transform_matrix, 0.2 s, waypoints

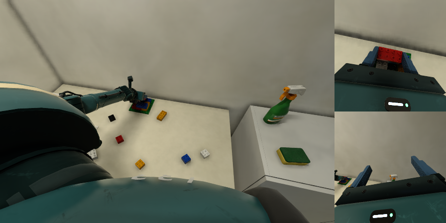R 454 -239 1379, 89 45 -7, 45 -84 30, 110. L 578 557 790, 68 23 -69, 33 -94 1, 62. Base. Head 33 48. Camera 93 41 1401, 56 37 -74, 55 -84 0
right matrix: -0.081 0.451 0.889 0.454 0.297 -0.840 0.454 -0.239 0.951 0.301 -0.066 1.379; gripper: 0.110
left matrix: 0.651 0.330 0.684 0.578 0.233 -0.944 0.234 0.557 0.723 0.007 -0.691 0.790; gripper: 0.062
base: 0.000 0.000 0.000
head: 0.577 0.836

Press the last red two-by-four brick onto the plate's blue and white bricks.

right matrix: -0.079 0.452 0.889 0.456 0.299 -0.840 0.453 -0.237 0.951 0.301 -0.069 1.380
left matrix: 0.672 0.330 0.663 0.573 0.243 -0.944 0.224 0.554 0.700 0.010 -0.715 0.783; gripper: 0.052
head: 0.578 0.836
